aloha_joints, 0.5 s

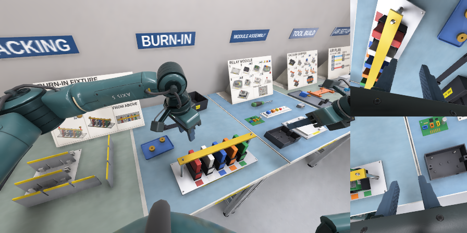R joints 118 101 -106 109 -88 72 -6, 410 -485 179, 49 13 -86, 25 -97 0, 35. L joints 91 11 -81 100 -94 85 29, 408 -76 178, 13 -24 -96, 86 50 -1, 40. Torso joints 403. Base. Camera 115 -8 484, 78 -8 -62, -10 -100 0
[1.593, 0.193, -1.405, 1.747, -1.647, 1.486, 0.513, 0.37, 2.056, 1.770, -1.849, 1.909, -1.536, 1.258, -0.108, 0.31, 0.403, 0.000, 0.000, 0.000]

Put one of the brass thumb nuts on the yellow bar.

[1.593, 0.193, -1.406, 1.747, -1.647, 1.487, 0.513, 0.37, 2.056, 1.771, -1.848, 1.911, -1.536, 1.258, -0.107, 0.31, 0.403, 0.000, 0.000, 0.027]
